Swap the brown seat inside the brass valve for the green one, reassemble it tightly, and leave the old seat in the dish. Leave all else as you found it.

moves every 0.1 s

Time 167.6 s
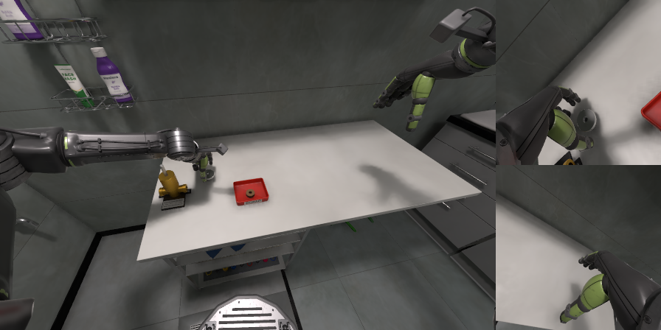C543 R590548342500600500498500600096t515488623i521606624m504606625r487607622l472604602e625546269 L461612359500600501501501400076t516499624i523408626m506408625r490460566l478460559e398543294

hold
L499507499t499494500i500504500m500506500e501501501
L499514498t499488500i500510500m500512500e502503502
L499511498t500488500i500510500m500512500e500504501
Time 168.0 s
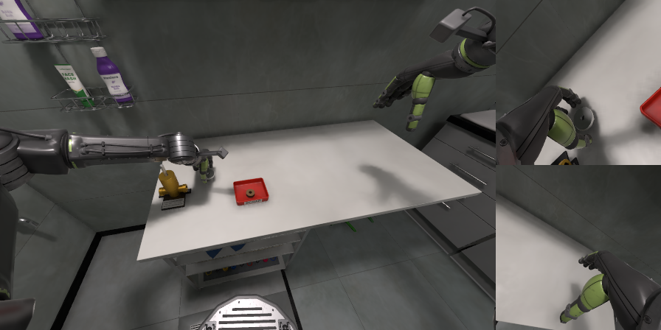C543 R590548342500600500498500600096t515488623i521606624m504606625r487607622l472604602e625546269 L460616358499600500501500400060t515491625i523415626m506416625r490460566l478460559e399543295

Lt500489500i500510500m500512500
Lt500490500i500511500m500512500
Lt500491500i500512500m500512500
Lt500491500i500506500m500502500
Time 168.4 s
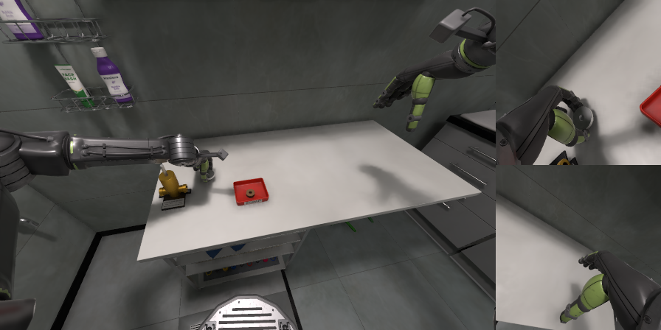C543 R590548342500600500498500600096t515488623i521606624m504606625r487607622l472604602e625546269 L460616358500600500501500400041t515483625i524426626m506428626r490460566l478460559e399544295

Lt500498499i500501499m500500499
Lt501491498i500503498m500502498r500499498l501500498
L499498500t502487497i499507498m500507498r500500497
L499494499l501500497
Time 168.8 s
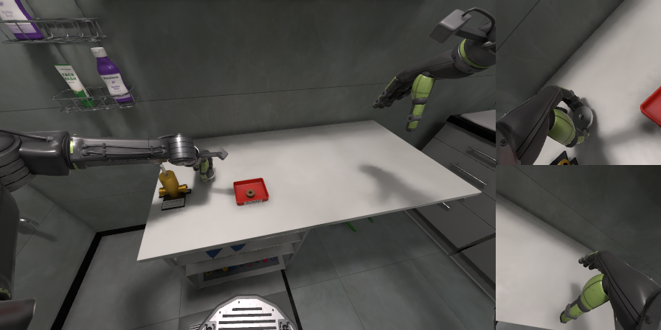C543 R590548342500600500498500600096t515488623i521606624m504606625r487607622l472604602e625546269 L460616358499600500501500400041t515482624i524425625m506427625r490460564l479460558e399544295

L499487499t501486498i499509499m500508498r500500497
L495477497r500500497l500500498
L489466495500499500500r500500497l500500498
L482459492i499508499r500500497l500499498
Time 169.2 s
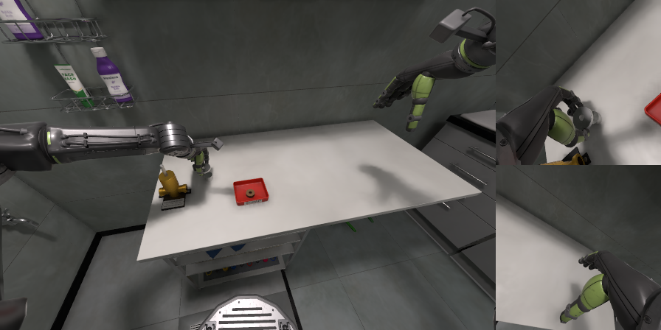C543 R590548342500600500498500600096t515488623i521606624m504606625r487607622l472604602e625546269 L457605357499600501501501400040t515482624i524426625m506428625r490460561l479460555e396540292

L477456490e482481478
L474456489r500499497l500499498e481482475
L473458488e481487474
L469464487e479493472
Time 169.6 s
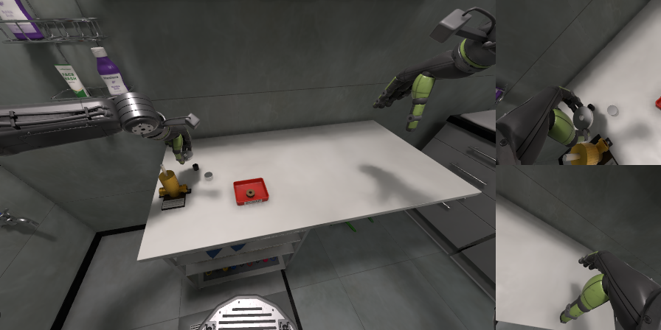C543 R590548342500600500498500600096t515488623i521606624m504606625r487607622l472604602e625546270 L446586352500600501501501400040t515482624i524426625m506428625r491459558l479459553e387533281

L466473485r499499498l500499498e478499471
L463486484e478506470
L464497485e480510472
L474502488r500498499
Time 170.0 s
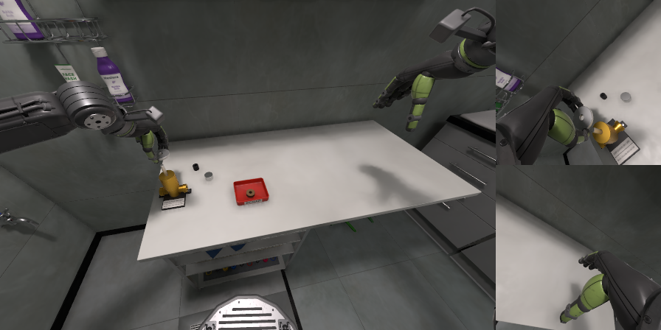C543 R590548342500600500498500600096t515488623i521606624m504606625r487607622l472604602e625546270 L431582346500600501501501400040t515482624i524426625m506428625r490458556l478458551e378535268

L485504493
L494504496
hold
L500499499
